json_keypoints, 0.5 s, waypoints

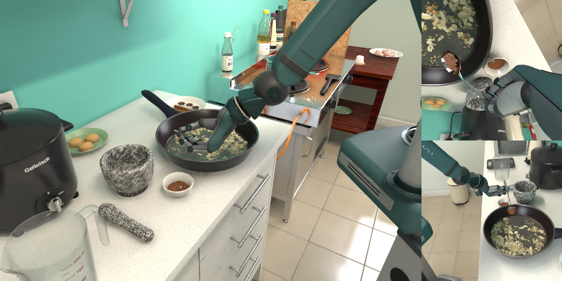R 231 564 150, 56 82 -11, -43 18 -88, 0, tips 16 42 124, 25 55 125, 7 54 125. Camera -420 647 530, 83 -19 -53, -23 -97 0
{"arm": {"points": [163.6, 465.5, 162.3, 235.1, 562.3, 158.4, 226.4, 565.9, 140.7], "thumb": [16.2, 41.9, 124.0], "index": [24.8, 54.6, 125.0], "middle": [6.9, 53.6, 124.7]}}

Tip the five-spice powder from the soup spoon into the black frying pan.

{"arm": {"points": [182.4, 477.4, 176.2, 274.5, 554.6, 168.5, 263.6, 563.5, 154.3], "thumb": [18.6, 63.1, 114.9], "index": [21.6, 43.5, 120.2], "middle": [5.5, 43.4, 119.3]}}
